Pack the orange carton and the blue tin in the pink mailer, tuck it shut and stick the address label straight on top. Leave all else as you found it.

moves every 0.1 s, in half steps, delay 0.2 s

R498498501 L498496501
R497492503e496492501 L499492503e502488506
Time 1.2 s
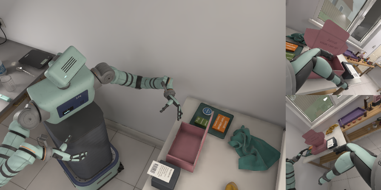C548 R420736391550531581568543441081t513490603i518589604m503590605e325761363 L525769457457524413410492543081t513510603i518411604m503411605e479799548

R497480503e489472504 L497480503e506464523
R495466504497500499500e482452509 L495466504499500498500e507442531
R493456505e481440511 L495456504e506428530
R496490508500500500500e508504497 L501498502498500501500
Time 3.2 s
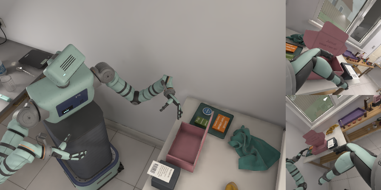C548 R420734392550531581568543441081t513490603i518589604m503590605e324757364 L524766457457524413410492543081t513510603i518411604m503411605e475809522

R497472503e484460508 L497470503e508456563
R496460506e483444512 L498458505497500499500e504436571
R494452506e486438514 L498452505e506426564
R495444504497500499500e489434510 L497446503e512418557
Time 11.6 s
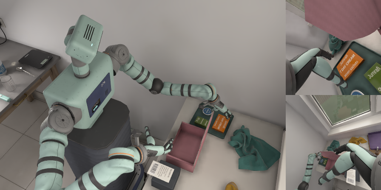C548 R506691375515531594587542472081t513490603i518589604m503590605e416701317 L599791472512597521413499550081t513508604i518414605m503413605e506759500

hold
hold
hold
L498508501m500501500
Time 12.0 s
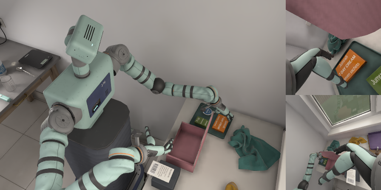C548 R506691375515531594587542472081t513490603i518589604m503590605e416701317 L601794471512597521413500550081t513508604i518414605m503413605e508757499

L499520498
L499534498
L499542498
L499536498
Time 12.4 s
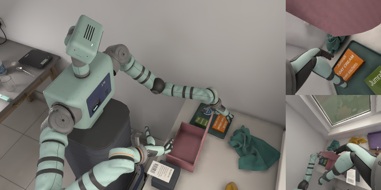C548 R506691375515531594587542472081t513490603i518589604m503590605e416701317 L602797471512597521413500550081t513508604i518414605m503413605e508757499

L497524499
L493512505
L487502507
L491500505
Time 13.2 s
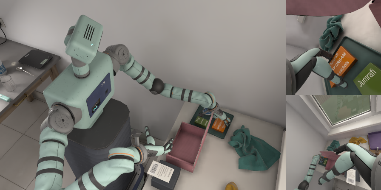C548 R506691375515531594587542472081t513490603i518589604m503590605e416701317 L600805471513597521413500550081t513508604i518414605m503413605e507758499

hold
hold
Lt500493501i500503500m500504500
Li500503500
Lm500504500
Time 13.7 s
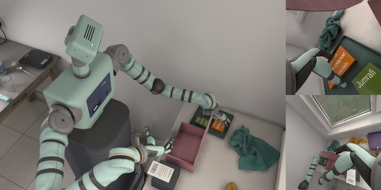C548 R506691375515531594587542472081t513490603i518589604m503590605e416701317 L601807471512597521413500550081t513508604i518414605m503413605e507758499

Lt500497500i500495499m500505500
Lt500497500
Lt500502500m500505500
Lt499500500i500498499m500501500
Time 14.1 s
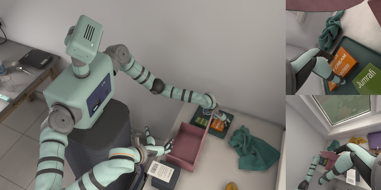C548 R506691375515531594587542472081t513490603i518589604m503590605e416701317 L601807471512597521413500550070t513501605i517418607m504419605e507758499

Lt500495501i500502501m500501500
Lt500488501i500504501m500501500
Li500504501m500502500
L499494503m500504500
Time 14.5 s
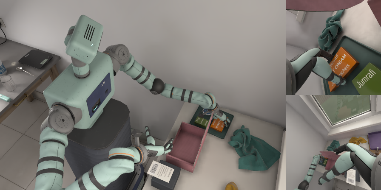C548 R506691375515531594587542472081t513490603i518589604m503590605e416701317 L601807471512597521413500550070t513502605i517417606m503421605e507758499

L499486503t500493500i500503501m500506500
L495474504
L489462506500498500500
L476452511
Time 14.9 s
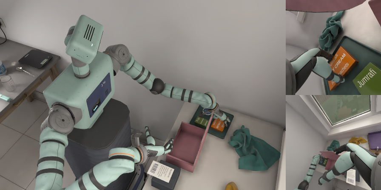C548 R506691375515531594587542472081t513490603i518589604m503590605e416701317 L601806471512597521413500550066t513498605i517418606m503419605e507758499

L460446518500498500500
L442444527500496500500t500493500i500503500m500503500
L426448537500494500500t500494500i500503500m500503500
L422454532500494500500t500504499i500493498m500502500
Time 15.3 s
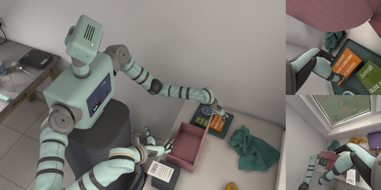C548 R506691375515531594587542473081t513490603i518589604m503590605e416701317 L596797473512597521413500549057t513493605i517421607m503424605e503762502

L451472517t500501499i500493498m500505500
Lt500500499i500493498m500505500
L498498501t500497500i501496498m500505500
Lt500496500i501496498m500505500
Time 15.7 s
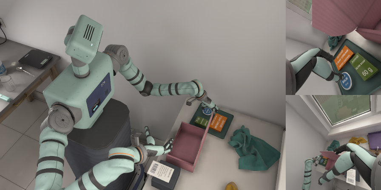C548 R506691375515531594587542472081t513490603i518589604m503590605e417701317 L582788479513597521411501546054t513491605i517423607m503427605e492768505

Lt500496500i500496498m500505500
Li500492498m500505500
Lt499497500m500505500
Lt499497500i500493498m500505500
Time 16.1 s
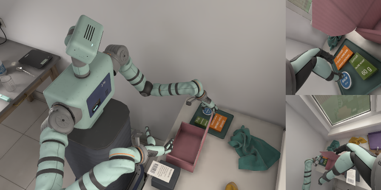C548 R506691375515531594587542472081t513490603i518589604m503590605e417701317 L582788479512597521411501546047t513488605i518421607m504434605e492768505

Lt500497500i500497499m500505500
Lt500497500m500505500
Lt500497500m500505500
Lt500497500m500505500
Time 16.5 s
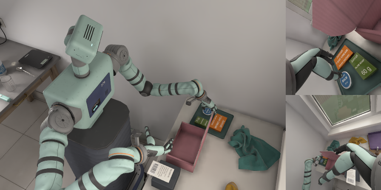C548 R506691375515531594587542472081t513490603i518589604m503590605e417701317 L582788479512597521411501546045t513484605i518414605m504440605e492768505

Lt500497500m500505500
Lt500497500m500505500
Lt500497500m500506500
Lt500497500m500506500
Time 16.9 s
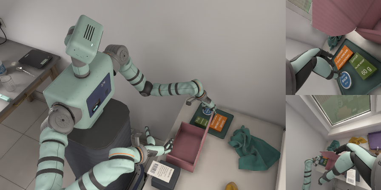C548 R506691375515531594587542472081t513490603i518589604m503590605e417701317 L582788479512597521411501546038t513481605i518414605m504446606e492768505

Lt500496500m500506500
Lt500496500m500506500
Lm500505500
Lt500497500
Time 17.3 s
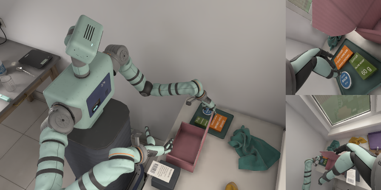C548 R506691375515531594587542472081t513490603i518589604m503590605e417701317 L582788479512597521411501546031t513478605i518414605m504453606e492768505

Lt500496500
Lt500496500
Lt500496500
Lt500496500
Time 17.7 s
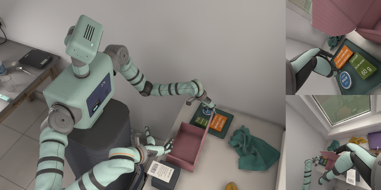C548 R506691375515531594587542472081t513490603i518589604m503590605e417701317 L582788479512597521411501546025t513473605i518414605m504458606e492768505

Lt500496500
Lt499496500
Lt499496500
Lt500495500
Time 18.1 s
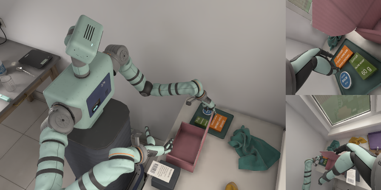C548 R506691375515531594587542472081t513490603i518589604m503590605e417701317 L582788479512597521411501546020t513469605i518414605m504458606e492768505

Lt500496499i500502501m500501499
Lt500499500i500499500m500500499
Lt500499500i500503500
Lt500499500i500502500
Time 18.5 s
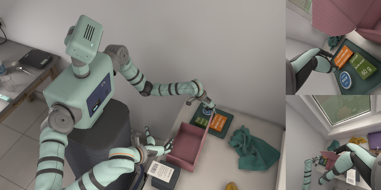C548 R506691375515531594587542472081t513490603i518589604m503590605e417701317 L582788479512597521411501546015t513464605i517415606m504458606e492768505

Li500502500
Li500498499
Lm500501500
Li500495498m499500500
Lt500495498m500501499
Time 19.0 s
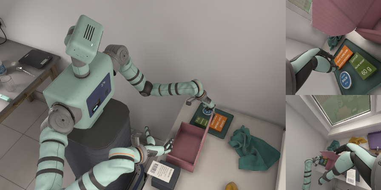C548 R506691375515531594587542472081t513490603i518589604m503590605e417701317 L582788479512597521411501546012t513464605i517421607m503457605e492768505

Lt501490496i500498499m500503498
Lt501489495i500501500m501504498
hold
Lt500495498
Lt499498500
hold
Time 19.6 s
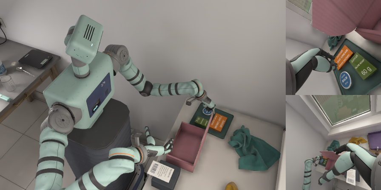C548 R506691375515531594587542472081t513490603i518589604m503590605e417701317 L582788479512597521411501546002t514455601i517423607m504460604e492768505

hold
Lt499503501i501493499m500499500
Lt498506502i501491498m500499501
hold
hold
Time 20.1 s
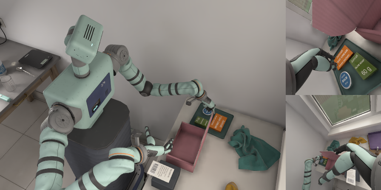C548 R506691375515531594587542472081t513490603i518589604m503590605e417701317 L582788479512597521411501546001t515454602i517422607m504460604e492768505

hold
Lt499502501
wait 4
Lt498506502i500498499m500498501
Li500500499
Li500500499
Li500499499
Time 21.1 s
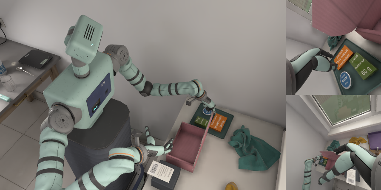C548 R506691375515531594587542472081t513490603i518589604m503590605e417701317 L582788479512597521411501546006t514457603i518417606m504460604e492768505

Li500498499
Li500497499
Lt499501500i500493498m500499500
Lt499499499i500494499m499500500
hold
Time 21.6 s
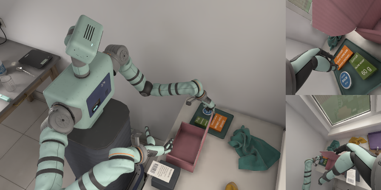C548 R506691375515531594587542472081t513490603i518589604m503590605e417701317 L582788479512597521411501546007t514460604i518421607m504460605e492768505

Lt499500500
Lt499498499i500501500
Lt500494498i500505501m501502499
hold
hold
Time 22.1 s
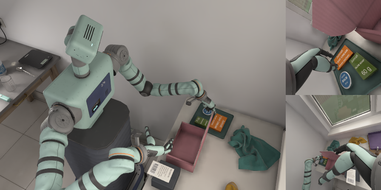C548 R506691375515531594587542472081t513490603i518589604m503590605e417701317 L582788479512597521411501546007t514458603i518416606m503460604e492768505

Lt498509503i500496499m500498501
Lt498511503i500503499m500496501
L500498500t498524502i500522499m500483502
L504500499t499526501i500516499m500476501
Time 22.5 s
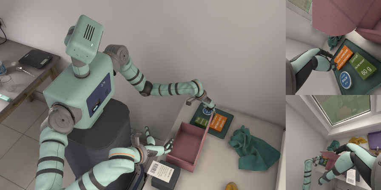C548 R506691375515531594587542472081t513490603i518589604m503590605e417701317 L582788479512597521411501546002t514455602i518420607m504461604e492768505

L510504499t500524501i500504499m500477501
L518508496500502500500t500523500i500489499m500480499
L521510493t500521500i500484500m500481500
L523512492500502500500t500518500i500483500m500481500
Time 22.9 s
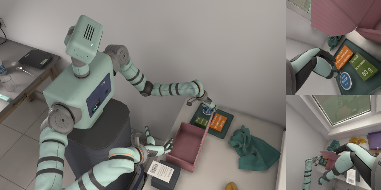C548 R506691375515531594587542472081t513490603i518589604m503590605e417701317 L583789478512597521411500546032t513481605i518435605m504439606e493768504

L524512489t500513499
L522512490500504500500t500508499m500493499
L523510492
L523512492
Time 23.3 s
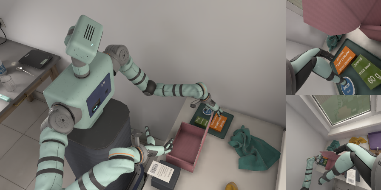C548 R506691375515531594587542472081t513490603i518589604m503590605e417701317 L589792476511597522412500547077t513504605i518414605m504416606e497765503

L525512491499502498500
L523512492
L522512490498502501500
L520514491
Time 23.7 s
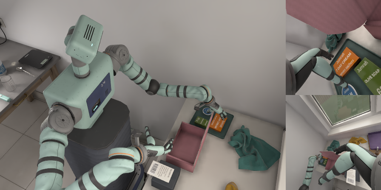C548 R506691375515531594587542472081t513490603i518589604m503590605e416701317 L594795474512597522413500549081t513508604i518414605m504414605e501762502

L517520494500502500500
L512530498
L506528498499502498500
L500522500
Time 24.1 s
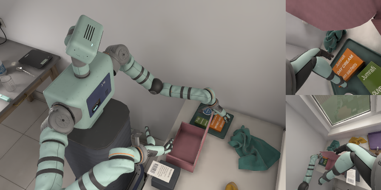C548 R506691375515531594587542472081t513490603i518589604m503590605e416701317 L599799472512597521413499550081t513508604i518414605m504414605e506759501

L496520501
L496522501
L498516501
L499506503
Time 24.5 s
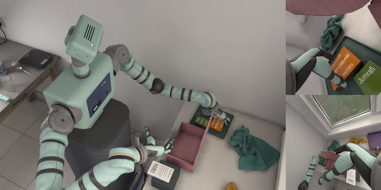C548 R506691375515531594587542472081t513490603i518589604m503590605e416701317 L600806472512597521414500551081t513508604i518414605m504414605e506759500

hold
hold
Lt500498501i500499500m500501500
L498496501t500493500i500504500m500505500
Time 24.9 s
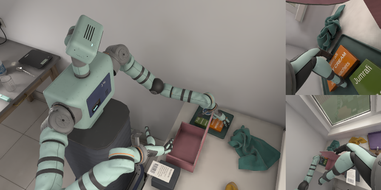C548 R506691375515531594587542472081t513490603i518589604m503590605e416701317 L600808472512597521414500551081t513508604i518414605m504414605e506758500

Lt500495500i500504500m500505500
Lt500496500i500502500m500505500
Lt500501500i500495498m500505500
Lm500505500
Lm500505500
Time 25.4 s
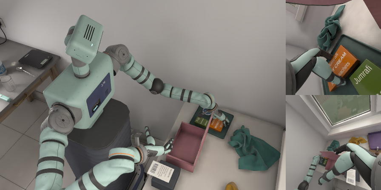C548 R506691375515531594587542472081t513490603i518589604m503590605e416701317 L600808472513597521414500551072t513503604i517419607m504418605e506758500

Lm500505500
Lt500497500i500497499m500501500
Lt500492501i501500500
Lt500488502i500503501m500502500
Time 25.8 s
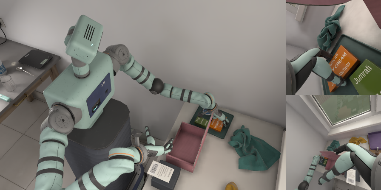C548 R506691375515531594587542472081t513490603i518589604m503590605e416701317 L600808472512597521414500551072t513505604i517417606m504424605e506758500

Lt499489502i500503501m500504500
Lt499491501i500503501m500506500
Lm500507500
hold
hold
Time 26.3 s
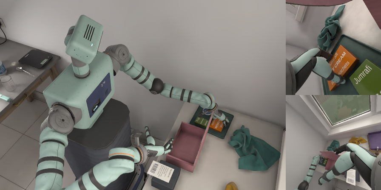C548 R506691375515531594587542472081t513490603i518589604m503590605e416701317 L600808472512597521414500551067t513500605i517419607m504422605e506758500

L498492501
L498486501
L495472504
L489460506
L476450511500498500500
L462442518500496500500
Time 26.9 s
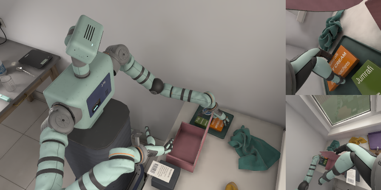C548 R506691375515531594587542472081t513490603i518589604m503590605e416701317 L600805472513597521414500551067t513500605i518419607m504422605e506759500

L444442528500494500500
L430444535500494500500
L423450527501494502500
L424456514501494502500
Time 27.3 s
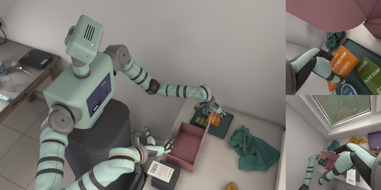C548 R506691375515531594587542473081t513490603i518589604m503590605e416701317 L594796475512597521413501549067t513500605i518419607m504422605e499764504

L432466488
L438476458501496502500e471514485
L444486433e488506496
L450494418500498500500e501500502
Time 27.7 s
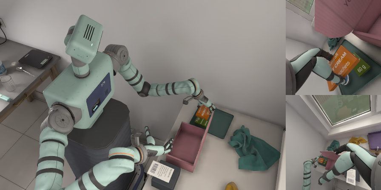C548 R506691375515531594587542472081t513490603i518589604m503590605e417701317 L576785478512597521411501546067t513500605i518419607m504422605e488770504

L450498412498498501500e505498490
L449496410e507496478
L452498411498498501500e513494476
L454502417e521490482
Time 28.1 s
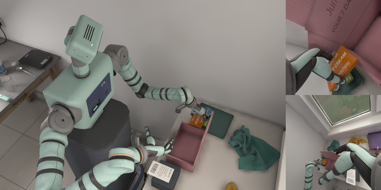C548 R506691375515531594587542472081t513490603i518589604m503590605e417701317 L565784461511597522410501544067t513500605i518419607m504422605e486771503

L459506427e519492481
L468510439e511494477
L476510457e511494483
L485508476e511492496
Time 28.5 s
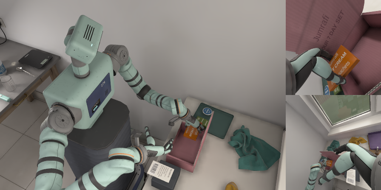C548 R506691375515531594587542472081t513490603i518589604m503590605e417701317 L556784444511597522410501543067t513500605i518419607m504422605e489770499

L492504490500500500500e510494499
hold
hold
L499496503498500501500
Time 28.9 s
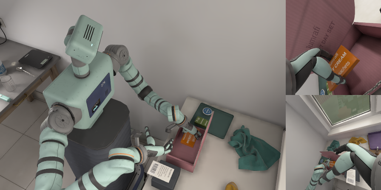C548 R506691375515531594587542472081t513490603i518589604m503590605e417701317 L552787436511597522410501543067t513500605i518419607m504422605e491769497

hold
L499502503
L499510503t501492500i499501500
L499524503
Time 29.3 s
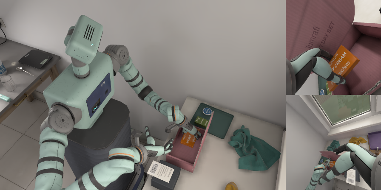C548 R506691375515531594587542472081t513490603i518589604m503590605e417701317 L552787436511597522409500543067t513500605i518419607m504422605e491769497

L499538503
L499548503t499491501i500502501m500508500
L499552503
L499548503
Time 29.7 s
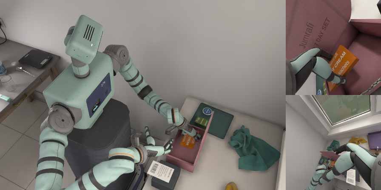C548 R506691375515531594587542472081t513490603i518589604m503590605e417701317 L552791435511597522409500543066t514500605i517420607m503422605e490769499

L499540503
L499530503e505498507
L499520503e506496504
L499512503500500500500e504498501
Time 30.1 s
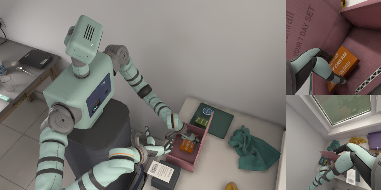C548 R506691375515531594587542472081t513490603i518589604m503590605e417701317 L552804436510597522409500542067t514501605i517421607m503424606e490770501

L499506503
L498500501
hold
Lt498489501m501506499
